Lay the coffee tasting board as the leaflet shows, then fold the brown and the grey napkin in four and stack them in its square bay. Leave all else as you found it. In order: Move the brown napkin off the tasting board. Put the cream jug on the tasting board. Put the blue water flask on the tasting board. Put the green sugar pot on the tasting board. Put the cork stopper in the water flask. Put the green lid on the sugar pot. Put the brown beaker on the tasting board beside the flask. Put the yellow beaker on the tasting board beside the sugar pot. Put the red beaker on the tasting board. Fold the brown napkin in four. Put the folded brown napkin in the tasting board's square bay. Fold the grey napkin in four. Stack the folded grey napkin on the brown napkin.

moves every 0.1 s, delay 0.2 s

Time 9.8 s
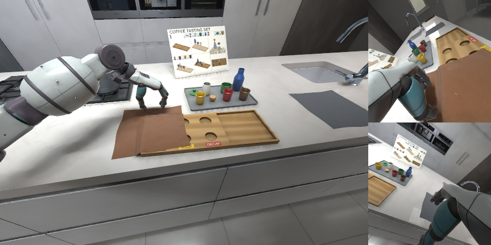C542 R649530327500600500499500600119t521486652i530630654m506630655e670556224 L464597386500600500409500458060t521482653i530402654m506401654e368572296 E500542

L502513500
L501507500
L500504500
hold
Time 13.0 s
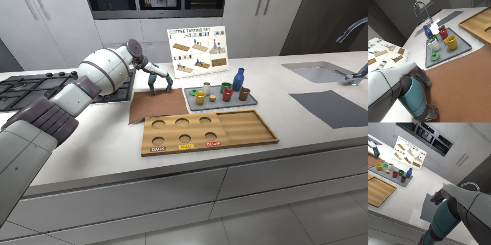C542 R646531328499600504497496600119t521487652i530629654m506629654e670558225 L466604433500600500410500456062t521483653i530401654m506400654e405566320 E500542

R456533515517491504500t500512501i500495499m500489500 L496473496500499500500i500502500
R455534515518491504500i500497498m500489500 L490473490e484488497
R455534515518491503500i500496499m500489500 L477473480500498500500
R455533516517491503500t500501498i500493499m500489500 L465474470t500499500
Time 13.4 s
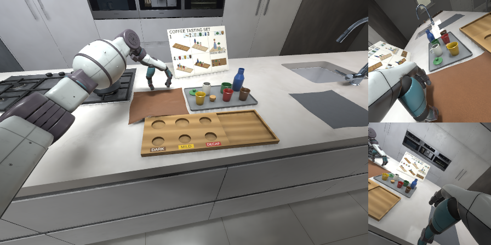C542 R630543334494597525487475596096t521501656i530616655m506617654e663581228 L465594432500600500411500455066t521485653i530399654m506399654e404563321 E500542

R454532517517491503500t500504499i500491500m500489500 L459480463499498499500
R455530520517491503500t500508500i500490500m500495500 L457483461499498499500
R457528524515490503500t500510500i500495500m500495500e461548504 L457486460499497500500
R458524529511489501500t500510500i500495500m500497500e470532511 L457486461499497500500e453499466
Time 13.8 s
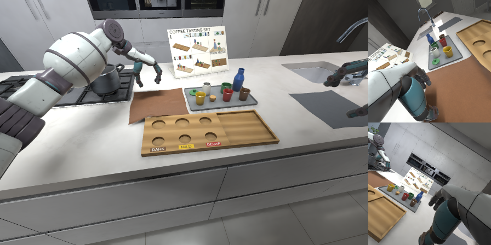C542 R612556342486588546477452584080t521505653i530608655m506603654e650607229 L451584420500600501412501453064t522484653i530399654m506400654e388562313 E500542

R458519534504486498500t500503500i500495500m500497500e489506524 L457486461498497499500e456497465
R458514538497485494500t500503500e505483537 L456486461498498499500e459496464
R460509542494484492500t500501500i500499500m500499500e511470548 L456486461499498500500
R461506545493484492500t500508500i500496500m500497500e506468556 L457486461499498500500
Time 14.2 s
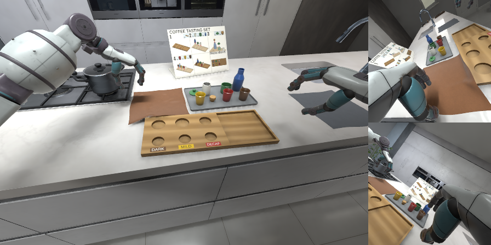C542 R594565355477582553463443573066t521514654i530601655m506600655e638620233 L434578404500600501414501449064t522484653i530399654m506400654e368562299 E500542

R464505545493484492500t500501500i500499500m500499500e498471560 L457487461498497499500
R464504545493485492500t500502500i500497500m500499500e489474562 L457486462498497499500
R463503545493485492500t500498500i500501500m500501500e481476564 L457487462499498500500
R463503546493485492500 L457486462499498500500
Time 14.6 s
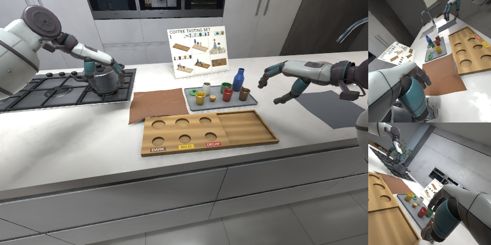C542 R578568372477589539441456568060t521518654i530598655m506598655e640608255 L417572388500600501416501446064t522484653i530399654m506400654e353560283 E500542

R463503546493484492500m500501500 L457489462499498500500
R462503547494484492500 L459492463499498499500
R461503547494485492500 L468501471499498500500
R462504546493485492500 L479509481499498500500
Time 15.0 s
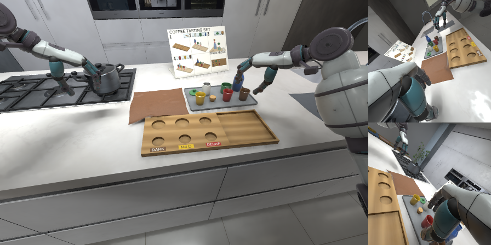C542 R562570390481595525423469556062t521517654i530599655m506599655e630598281 L400567373500600501418500443064t522484653i530399654m506400654e341557266 E500542

R462504547493485492500 L490510492
R462505547494485492500
R462505547494485491500 L500501500
R462505546494485491500
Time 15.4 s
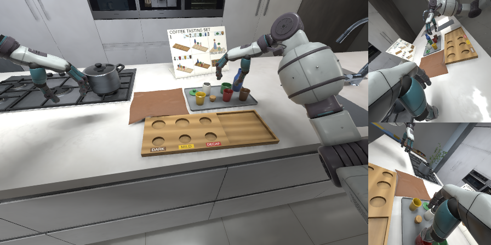C542 R546572408487598512410483539062t521517654i530599655m506599655e612586305 L392570366500600501419500442064t522484653i530399654m506400654e336555254 E500542

R465508541494486492500
R470515534495488493500
R482521522498492495500
R492523511500497497500
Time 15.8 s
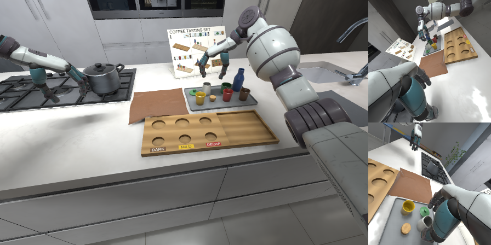C542 R532575425497600501402496520062t521517654i530599655m506599655e588567323 L392570366500600500419500442064t522484653i530399654m506400654e336555254 E500542

R500517504
hold
hold
hold
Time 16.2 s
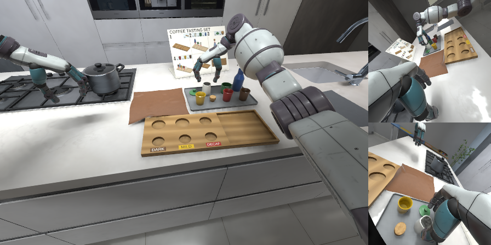C542 R528582430500600499401500515062t521517654i530599655m506599655e577561327 L392570366500600500419500442064t522484653i530399654m506400654e335555254 E500542

hold
hold
R501510501
R501519501
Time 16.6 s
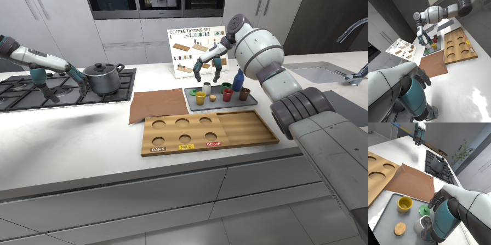C542 R528582430500600500401500516062t521517654i530599655m506599655e578562327 L392570366500600500419500442064t522484653i530399654m506400654e336555254 E500542

R500527501
R500527501
R500526500
R500520500
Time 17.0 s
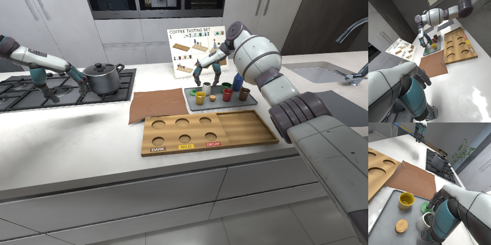C542 R528591430500600500401500516062t521517654i530599655m506599655e577566326 L392570366500600500419500442064t522484653i530399654m506400654e336555254 E500542

R500512500
hold
hold
Rt500502500i500498500m500498500
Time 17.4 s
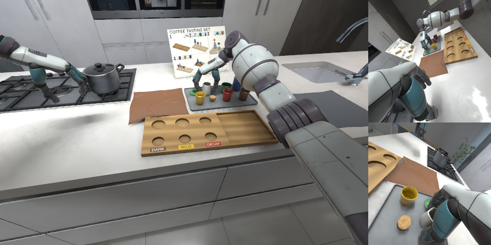C542 R528597430500600500401500516062t521517654i530599655m506599655e577569325 L392570366500600500419500442064t522484653i530399654m506400654e336555254 E500542

Rt500505500i500495500m500495500
Rm500495500
Rt500505500i500495500m500495500
Rt500504500i500495500m500495500
Rt500504500i500495500m500495500
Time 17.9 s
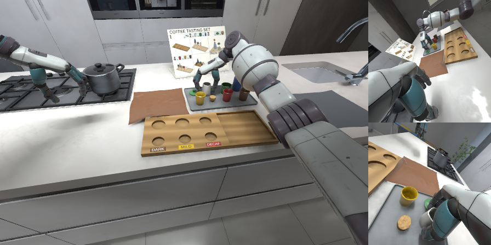C542 R528597430500600500401500516053t522521654i530594655m506594655e577569325 L392570366500600500419500442064t522484653i530399654m506400654e336555254 E500542

Rt500504500i500495500m500495500
Rt500505500i500494500m500495500
Rt500505500i500495500m500495500
Rt500500499i500494500m500499500
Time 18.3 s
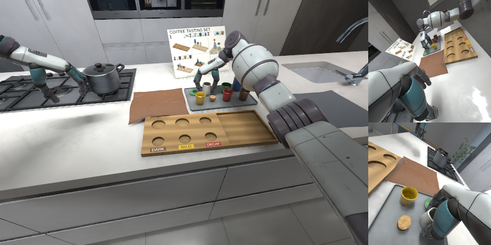C542 R528597430500600500401500516042t522525654i529587655m506588655e577569325 L392570366500600500419500442064t522484653i530399654m506400654e336555254 E500542

Rt500505499i500497499m500498499
Rt501515497i500492498m500496498
Rt501524495i500489497m500493498
Rt501518496i500491497m500495498
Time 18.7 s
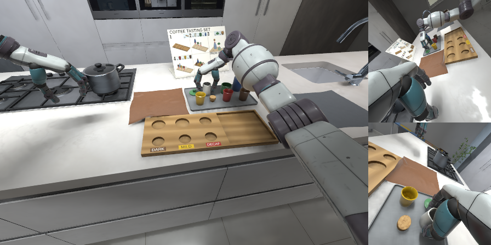C542 R528597430500600500401500516039t522526653i530584655m506587654e577569325 L392570366500600500419500442064t522484653i530399654m506400654e336555254 E500542

Ri500490497m500494498
hold
Rm501493498
hold
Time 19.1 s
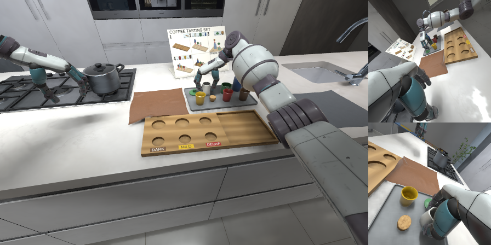C542 R528597430500600500401500516037t522528653i530584654m505587654e577569325 L392570366500600500419500442064t522484653i530399654m506400654e336555254 E500542

hold
Re505497500
Re510492500
Re513488500
Rt501519496i499489498m500492498e513486499
Rt500517497i499490498m500493498e513486499
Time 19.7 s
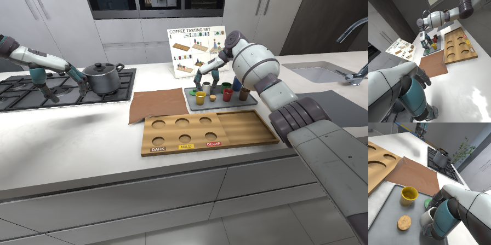C542 R528597430500600500401500516037t522528653i530584654m506587654e579567325 L392569366500600500419500442064t522484653i530399654m506400654e336555254 E500542

Rt501519496i499489497m500492498e512485500
Rt501517496i499490497m501493498e511486500
Rt501517497i500490498e511484499
hold
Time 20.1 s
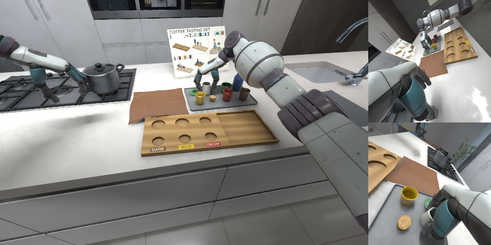C542 R528597430501600500401501516037t522528653i530584654m505587654e585560325 L392570366500600500419500442064t522484653i530399654m506400654e336555254 E500542

hold
Rm500493498
hold
R501500500
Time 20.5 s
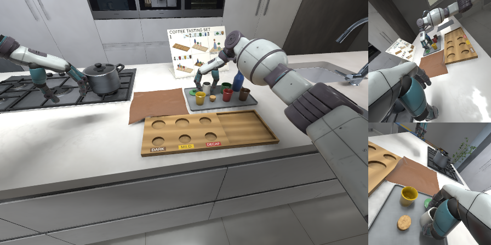C542 R528597430500600500401500516037t522528653i530584655m506587654e587558325 L392570366500600500419500442064t522484653i530399654m506400654e336555254 E500542

hold
R500495500
R500484500e502489501
R499471497e505484501
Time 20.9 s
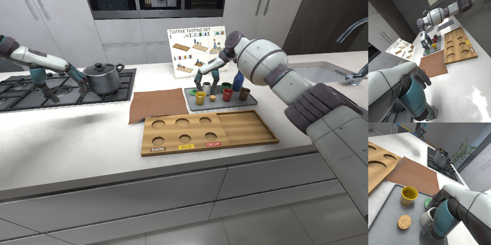C542 R528597430500600500401500516037t522528653i530584655m506587654e587558325 L392570366500600500419500442064t522484653i530399654m506400654e336555254 E500542

R499458491t501518496i499490497e511483498
R497456480t501519495i499490497m500492497e520488494
R496463466500499500500t501522494i499488496m501491497e532496489
R495476455t501523494e540506483
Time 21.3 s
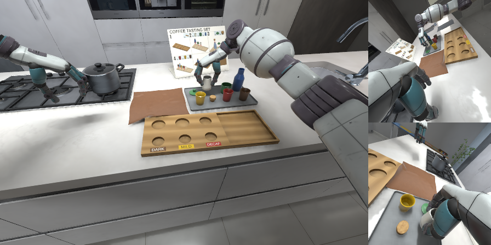C542 R527582426500600500401500516036t522529653i530583654m506587654e592552324 L392570366500600500419500442064t522484653i530399654m506400654e336555254 E500542

R494488448499498501500e541513480
R493495446499498501500e539515478
R492500445499498501500e535514479
R492501445499498501500e532512479
